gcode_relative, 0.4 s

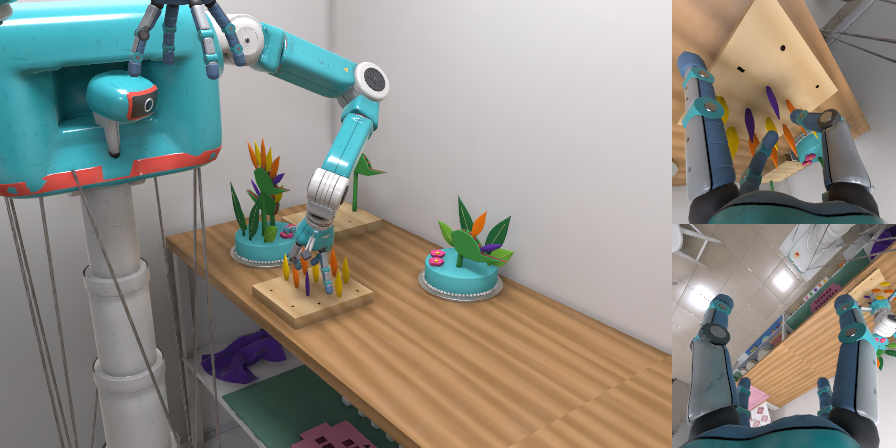R 419 21 604, 0 0 -100, 0 100 0, 126, tips 0 -73 123, 72 0 123, 0 72 123, -72 0 123. L 121 375 107, -41 0 -91, 0 -100 0, 23, tips 0 18 123, 93 0 112, 0 -18 123, -96 0 108. Base. Camera 1278 -329 738, -77 52 -37, 56 83 -1

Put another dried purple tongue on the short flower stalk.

T2 G91 G1 X-0.1 Y0.5 Z-4.6 A-0.3 B-0.2 C0.0 S21.5
T2 M100 (thumb) 0.0 -1.9 -0.3
T2 M100 (middle) 0.0 2.6 0.0
